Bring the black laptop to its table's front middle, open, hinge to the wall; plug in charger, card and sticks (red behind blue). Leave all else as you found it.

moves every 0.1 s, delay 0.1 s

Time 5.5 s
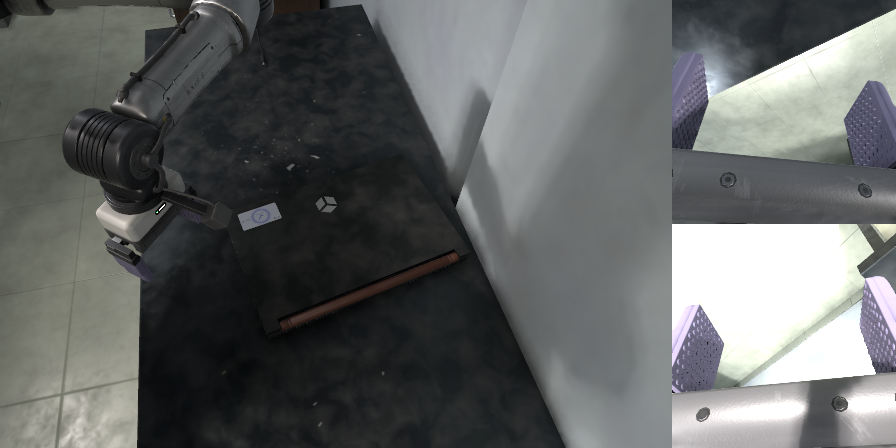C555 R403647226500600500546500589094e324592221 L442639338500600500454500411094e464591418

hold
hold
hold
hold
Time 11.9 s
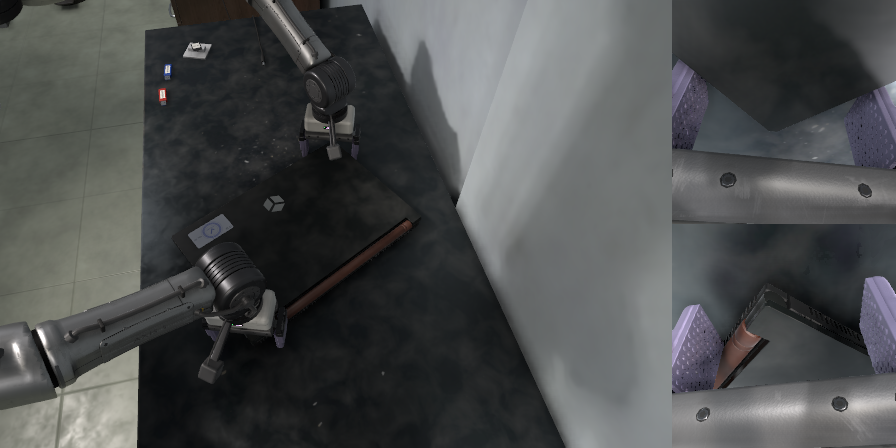C555 R465687326500600499400500509094e400616285 L496689429500600500400500509094e443603477

hold
hold
R500500498 L501500498 B499500501
R500500495500501500500 L503499494 B498501503
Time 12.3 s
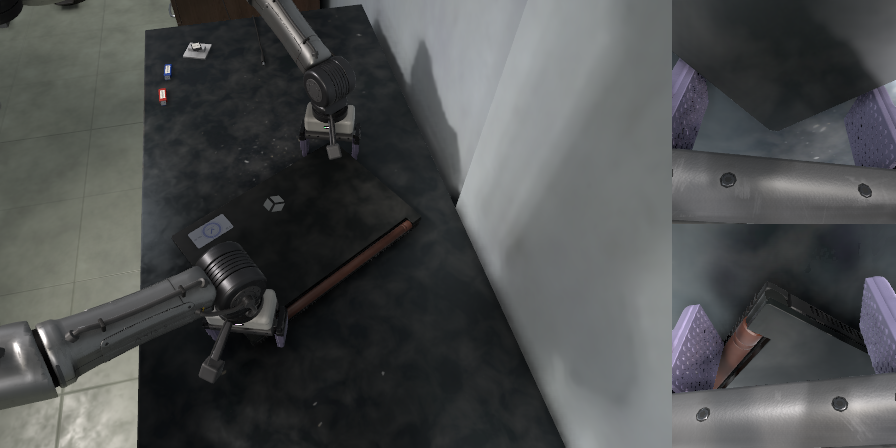C555 R465687326499600499400500509094e400616285 L496689429500600500400500509094e443603477

R499500490 L503500488500501500500 B497504506
R498500485500502500500 L505500482500502500500 B496506509
R498500480501503500500 L507500477500503500500 B494507512
R497500475500503500500 L507500472500503500500 B493508514
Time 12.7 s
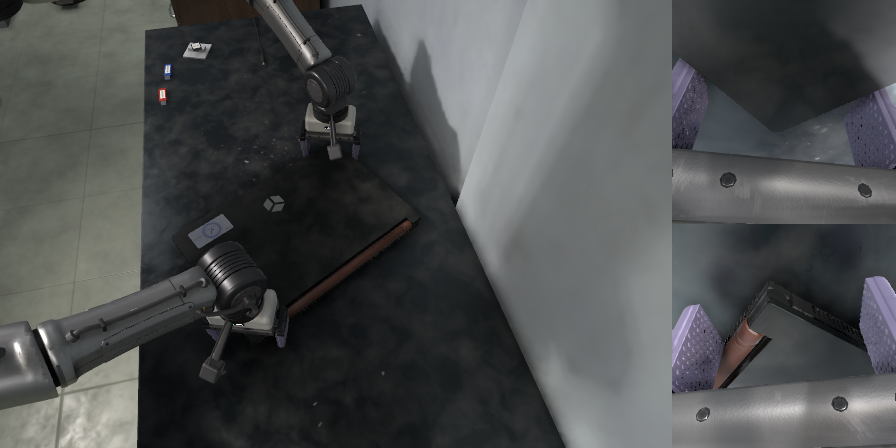C555 R466687326500600500400500509094e400616285 L497688429500600500400500509094e443604478

R495501471500503500500e493496480 L507500467500504500500e515503477 B492510517
R496500469500504500500e492495478 L509499464500504500500e516503474 B491511519
R496500466500504500500e490496476 L510499461500504500500e517504471 B490512520
R494499465500504500500 L509501459500504500500 B490513521
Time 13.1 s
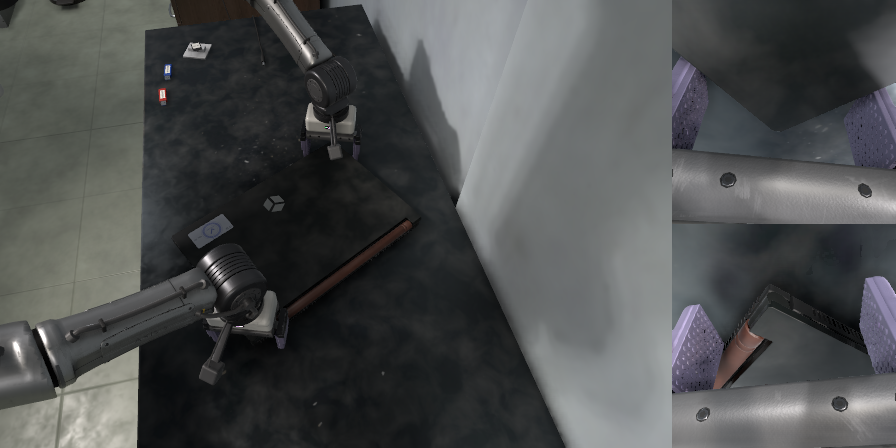C555 R466687326499600500400500510094e400615284 L497688429500600500400500509094e443605479

R494500464500504500500 L509501459500505500500 B490513521
R495500464500505500500 L509500459500505500500 B490513521
R494500465500504500500 L508500460500504500500 B490513521
R493500466500504500500 L508500462500504500500 B491513520
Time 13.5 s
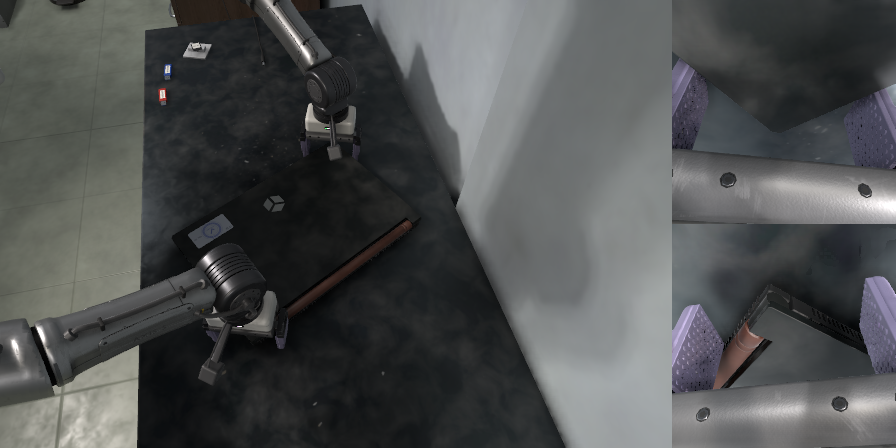C555 R465687326500600500400500510094e400614285 L497688429500600500400500510094e443608480

R494500469500504500500 L507500465500504500500 B492512518
R495500473500504500500e491496483 L506500469500503500500 B494510516
R496499477e493495486 L505500473500503500500 B495508514
R497499481500502500500 L505500478 B496507511
